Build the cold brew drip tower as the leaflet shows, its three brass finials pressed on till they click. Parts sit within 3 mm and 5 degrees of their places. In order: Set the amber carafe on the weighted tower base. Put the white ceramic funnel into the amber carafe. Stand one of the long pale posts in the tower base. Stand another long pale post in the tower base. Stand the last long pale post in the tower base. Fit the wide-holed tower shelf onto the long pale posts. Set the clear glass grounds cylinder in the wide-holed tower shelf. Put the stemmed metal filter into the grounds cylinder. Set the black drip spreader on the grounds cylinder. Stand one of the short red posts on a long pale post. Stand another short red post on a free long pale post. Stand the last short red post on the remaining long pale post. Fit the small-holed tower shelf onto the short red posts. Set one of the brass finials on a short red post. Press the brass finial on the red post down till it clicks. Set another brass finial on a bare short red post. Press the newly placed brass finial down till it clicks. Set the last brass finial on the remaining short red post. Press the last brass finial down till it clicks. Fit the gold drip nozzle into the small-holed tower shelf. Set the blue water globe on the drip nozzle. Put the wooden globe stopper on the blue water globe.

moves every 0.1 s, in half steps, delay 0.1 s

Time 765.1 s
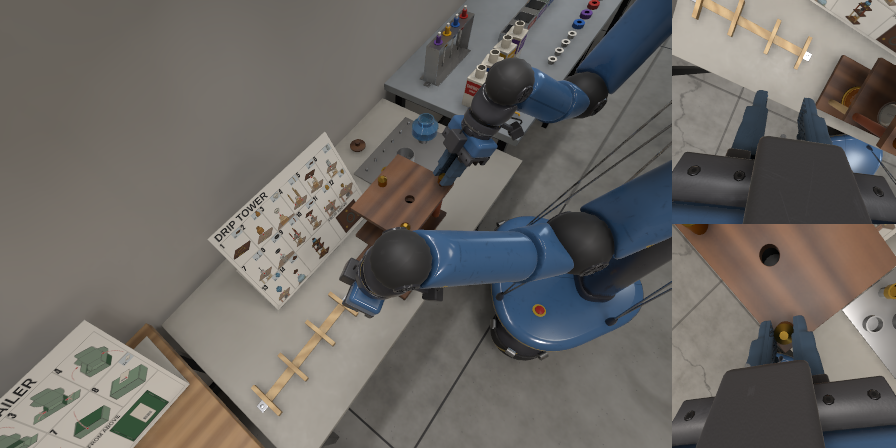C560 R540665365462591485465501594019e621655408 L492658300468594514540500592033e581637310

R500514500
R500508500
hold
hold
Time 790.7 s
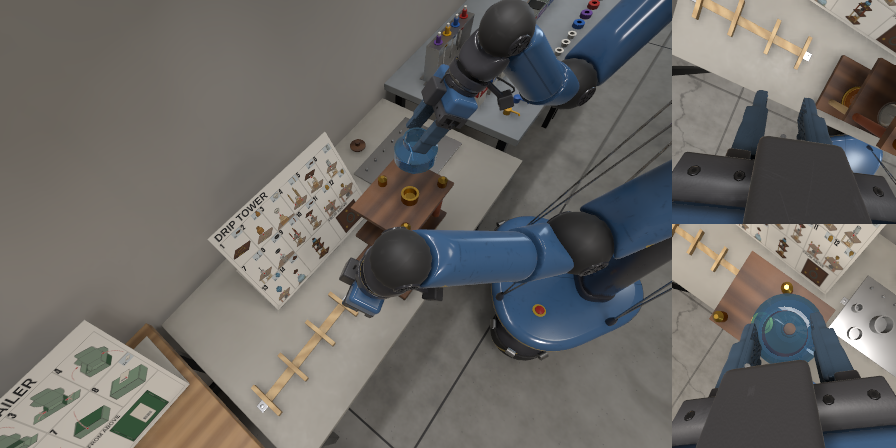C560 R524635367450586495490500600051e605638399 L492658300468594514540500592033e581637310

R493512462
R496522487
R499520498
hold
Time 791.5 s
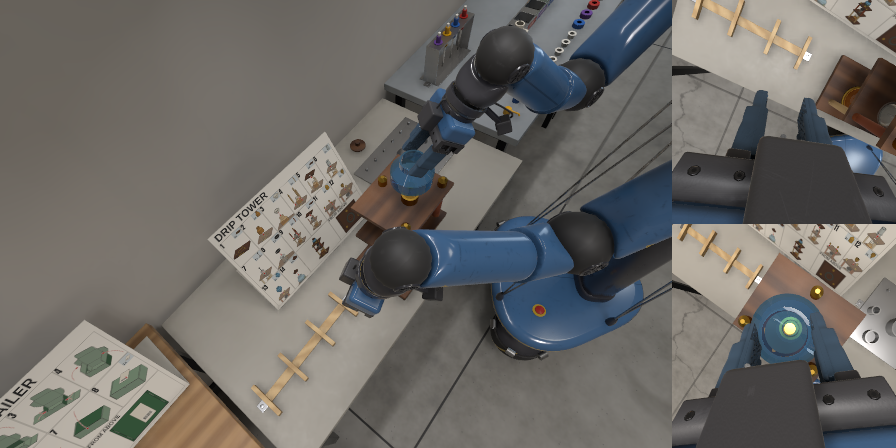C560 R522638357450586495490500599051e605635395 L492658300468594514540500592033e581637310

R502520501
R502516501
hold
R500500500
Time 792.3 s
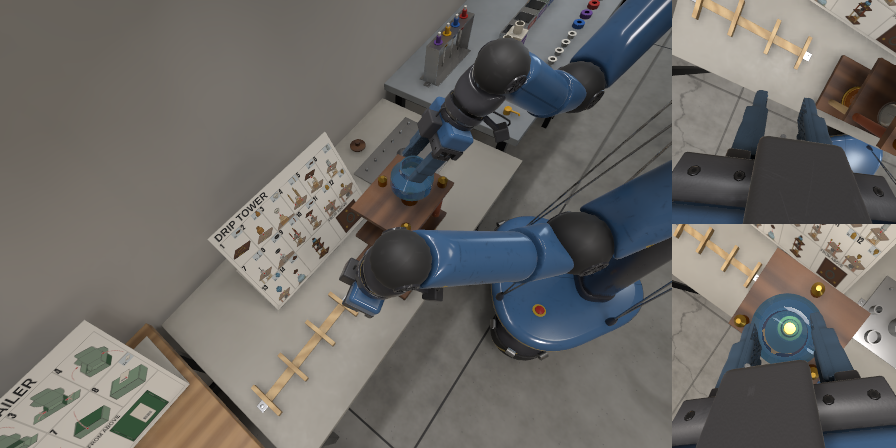C560 R522643358450586495490500599051e607638396 L492658300468594514540500592033e581637310

R502512501
R501510502
hold
R502500499
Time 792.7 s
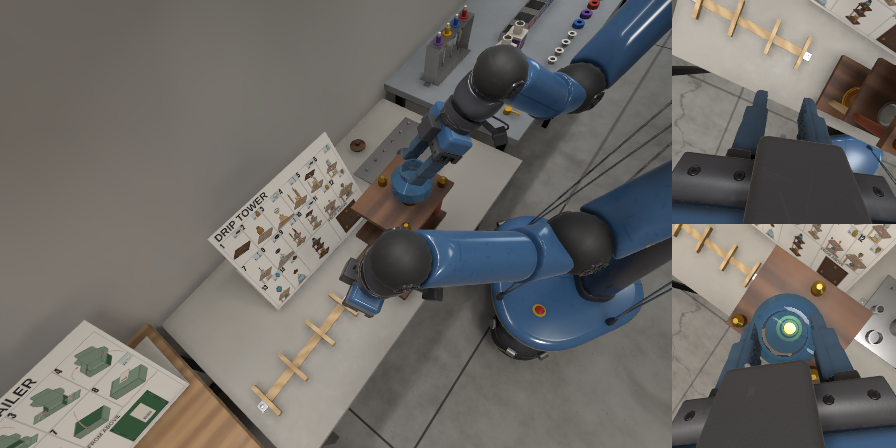C560 R522645358450586495490500599051e608639397 L492658300468594514540500592033e581637310

hold
hold
R500500500500500500513
hold
hold
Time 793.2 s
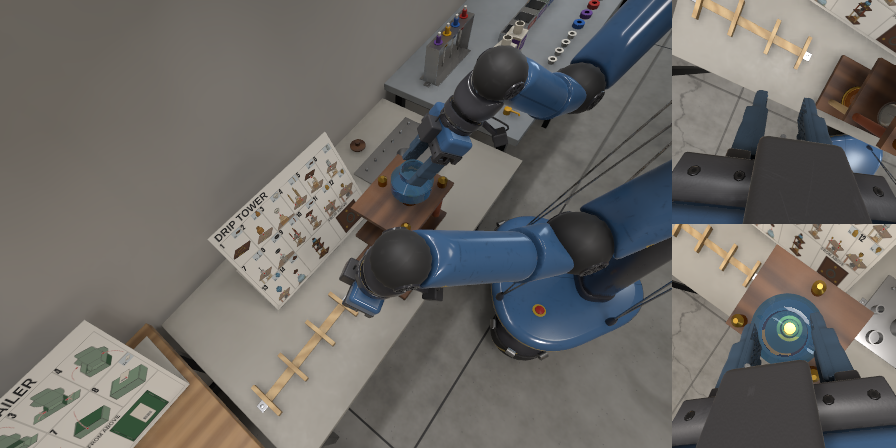C560 R522645357450586495490500599052e608639397 L492658300468594514540500592033e581637310

hold
hold
hold
R502478499
R502458501
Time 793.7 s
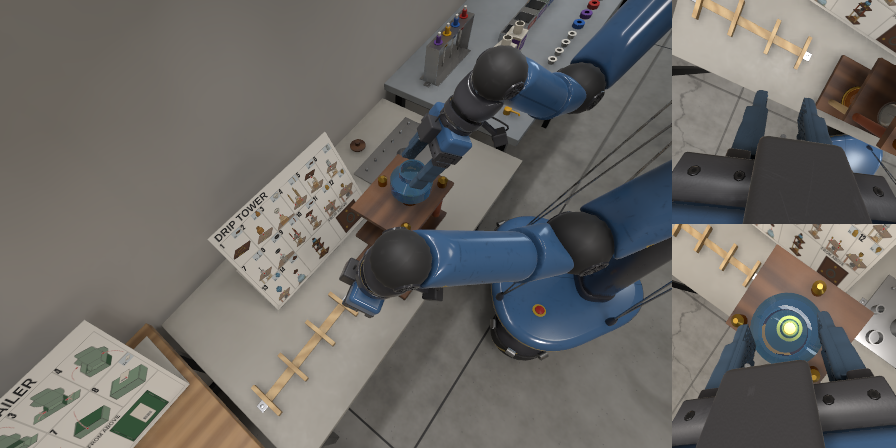C560 R522646358450586495490500599064e608639397 L492658300468594514540500592033e581637310

R507458510
R514470525
R526496551499500498500
R537520573
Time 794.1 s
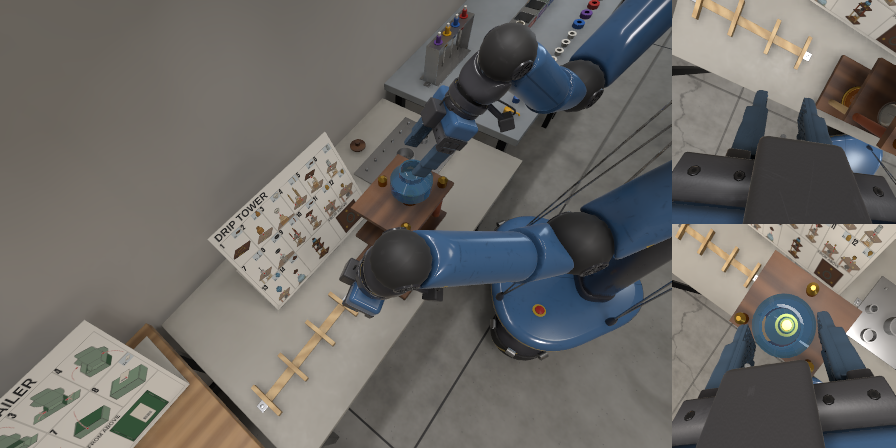C560 R525637361450586495490500599064e607639398 L492658300468594514540500592033e581637310

R538538585501500498500
R535548588
R531552589501500498500
R529554587
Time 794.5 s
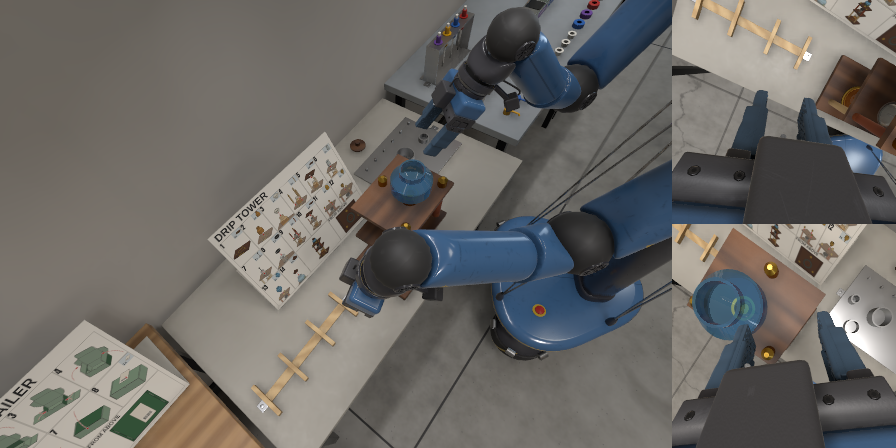C560 R532645378451587495490500599064e612649407 L492658300468594514540500592033e581637310

R524556587501500498500
R522556587501500496500
R518556588
R516558587501500498500
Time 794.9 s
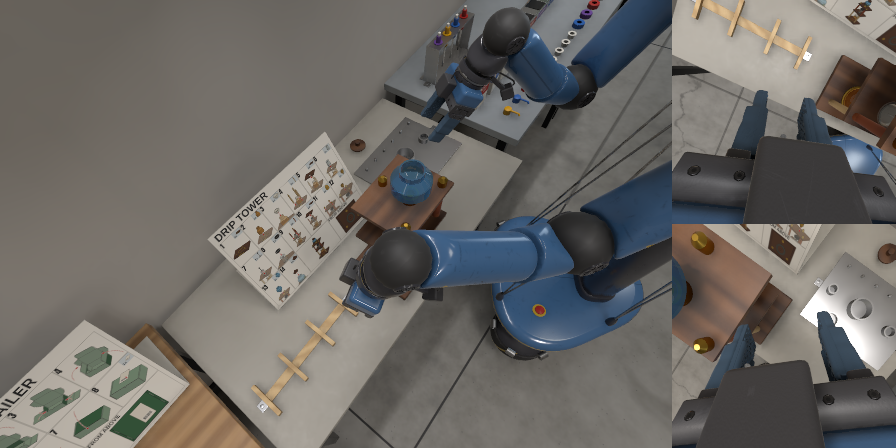C560 R537657397453588495489500599064e622659419 L492658300468594514540500592033e581637310

R514560588501500498500
R510558587501500498500
R508558588501500498500
R505560586499500496500
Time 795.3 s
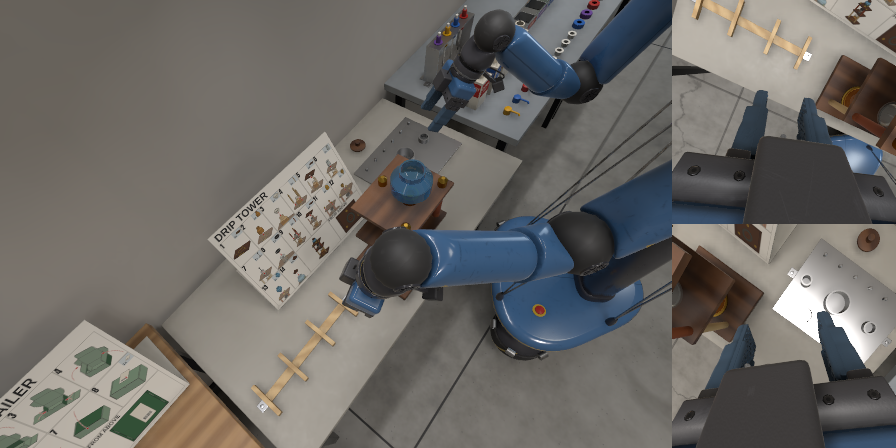C560 R540672419455589495489500599064e633666431 L492658300468594514540500592033e581637310

R503560587
R501560587501500498500
R499560588
R495558587501500498500
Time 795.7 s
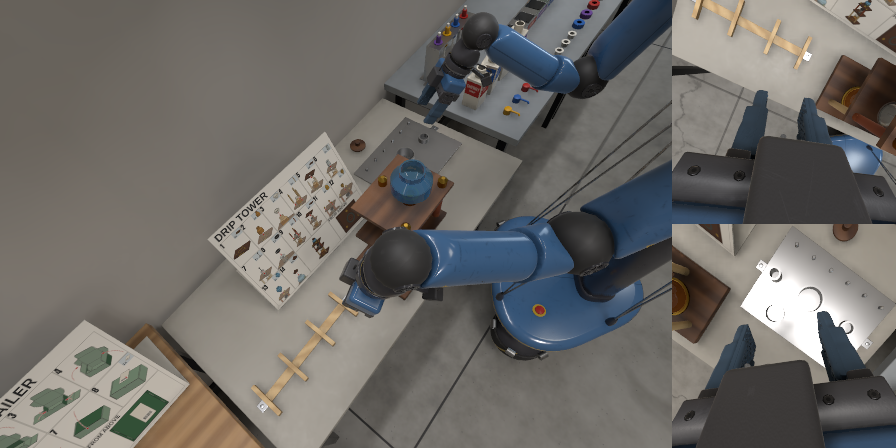C560 R541684436456590495489501599064e638667436 L492658300468594514540500592033e581637310

R493558586
R491558586501502498500
R491558586
R489558587502500499500
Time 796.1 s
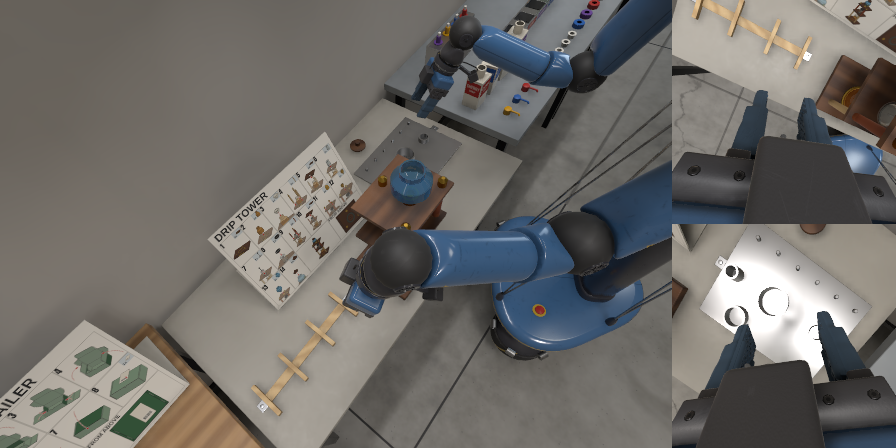C560 R539697455458591495489501599064e638667441 L492658300468594514540500592033e581637310

R488554583
R488548577501500498500
R491536559
R496524541
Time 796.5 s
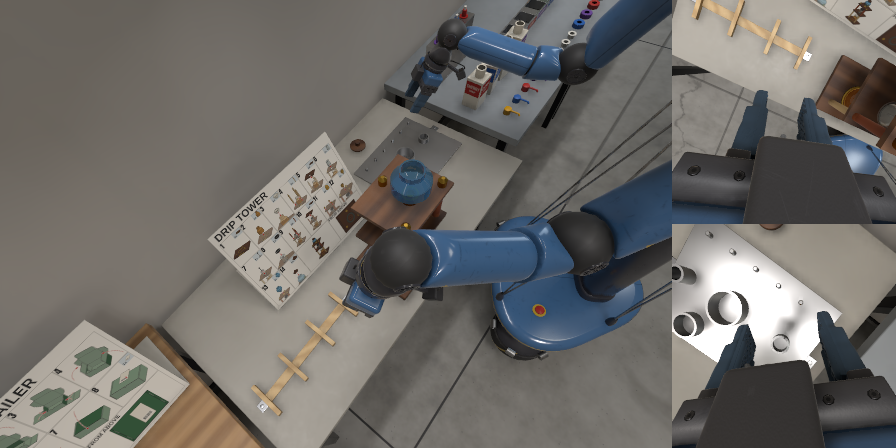C560 R537710474459591495489500599064e634665448 L492658300468594514540500592033e581637310

R500512521
hold
hold
hold
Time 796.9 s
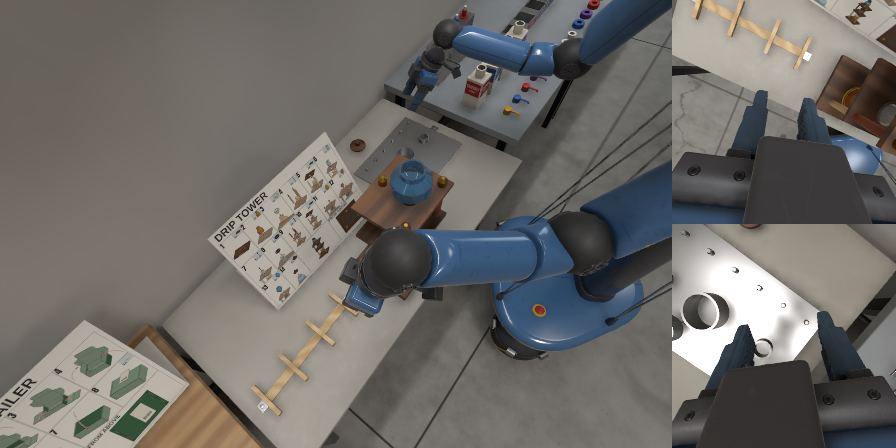C560 R536713479460591495489500599064e633664450 L492658300468594514540500592033e581637310

hold
B503503500
B507507500
B512512500
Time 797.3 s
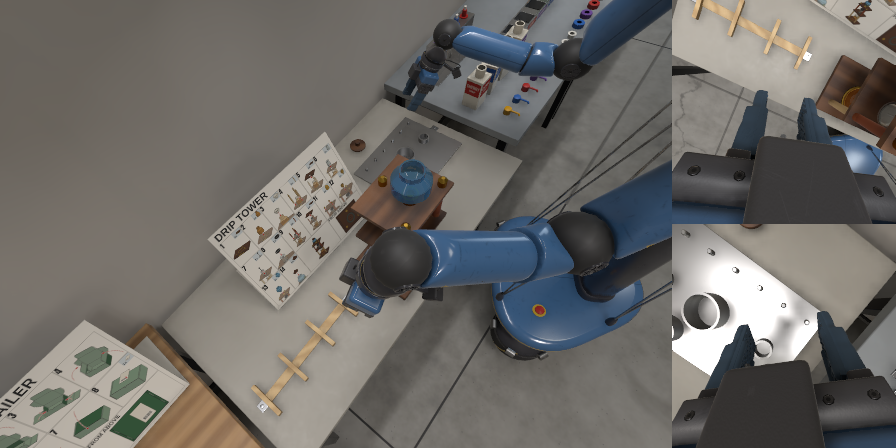C560 R535713479459591495489500599064e631664449 L491657300468594514540500592033e579637309

B517517500
B521521500
B524524500
B527527500
